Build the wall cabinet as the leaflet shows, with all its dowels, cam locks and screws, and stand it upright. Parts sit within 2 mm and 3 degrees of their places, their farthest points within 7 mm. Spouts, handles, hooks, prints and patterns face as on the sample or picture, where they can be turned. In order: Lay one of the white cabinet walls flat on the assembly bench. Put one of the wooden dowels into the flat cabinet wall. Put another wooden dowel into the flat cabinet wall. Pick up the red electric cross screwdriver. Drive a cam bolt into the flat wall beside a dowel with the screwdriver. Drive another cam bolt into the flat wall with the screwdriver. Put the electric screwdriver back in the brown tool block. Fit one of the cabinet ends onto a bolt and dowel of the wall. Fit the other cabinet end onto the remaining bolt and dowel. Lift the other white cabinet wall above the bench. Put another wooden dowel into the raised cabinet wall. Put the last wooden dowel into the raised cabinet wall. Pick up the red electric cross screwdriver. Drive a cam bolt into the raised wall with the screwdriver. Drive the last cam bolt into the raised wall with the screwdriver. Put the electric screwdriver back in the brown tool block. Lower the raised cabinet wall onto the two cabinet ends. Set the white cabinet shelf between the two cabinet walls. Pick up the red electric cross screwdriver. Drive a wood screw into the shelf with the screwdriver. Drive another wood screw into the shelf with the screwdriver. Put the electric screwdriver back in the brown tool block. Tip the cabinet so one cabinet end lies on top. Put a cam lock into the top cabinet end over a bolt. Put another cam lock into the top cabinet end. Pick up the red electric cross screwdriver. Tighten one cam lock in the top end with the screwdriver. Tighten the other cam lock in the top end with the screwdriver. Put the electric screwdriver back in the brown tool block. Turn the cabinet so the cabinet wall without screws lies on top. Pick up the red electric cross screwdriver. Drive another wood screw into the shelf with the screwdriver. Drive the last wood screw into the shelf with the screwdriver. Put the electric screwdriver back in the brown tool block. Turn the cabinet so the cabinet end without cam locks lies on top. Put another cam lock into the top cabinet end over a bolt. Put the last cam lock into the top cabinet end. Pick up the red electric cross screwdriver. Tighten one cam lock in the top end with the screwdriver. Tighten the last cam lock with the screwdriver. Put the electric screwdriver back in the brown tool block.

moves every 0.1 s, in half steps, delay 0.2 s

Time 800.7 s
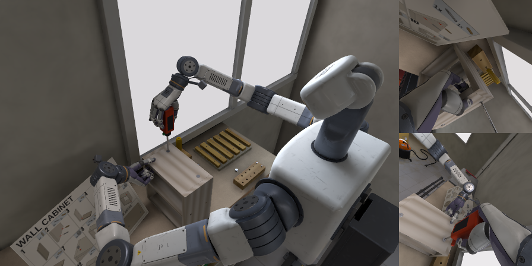C539 R476656452496600495428494431036t515518624i521569625m504570625r487564622l472588610e567642476 L463696438571494570496400495010t515467624i523442625m506442625r490457556l478458551e461668327

R498514507
R498516507
hold
hold
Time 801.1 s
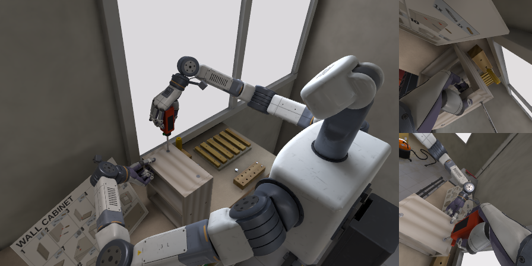C539 R476656452496600495428493431036t514518624i521569625m504570625r487564622l472588610e567643476 L463695438571494570496400495010t515467624i523442625m506442625r490457556l478458551e461668327

hold
hold
hold
R495516507t503533490m501484494r500496499
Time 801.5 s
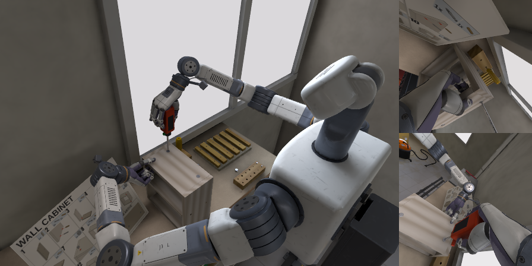C539 R476656452495600495428493431036t514518624i521569625m504570625r487564622l472588610e567643476 L463695438571494570496400495010t515467624i523442625m506442625r490457556l478458551e461668327

hold
hold
hold
R495512507t504533490 Lt503461479i499508497m499509496
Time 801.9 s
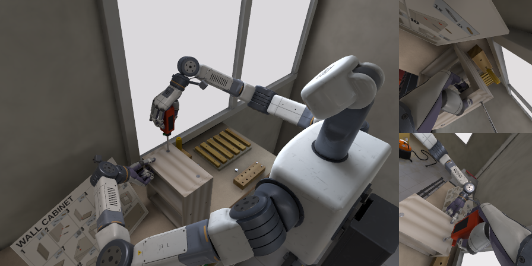C539 R477656452496600495428493431036t513519624i521569625m505570625r487562621l472588610e567643476 L463695438571494570496400495010t515467624i523442625m506442625r490457556l478458551e461668327

R495508504502500499500
R495506504500500500500
R497502503
R497498503
R497496503t505534490r500499500
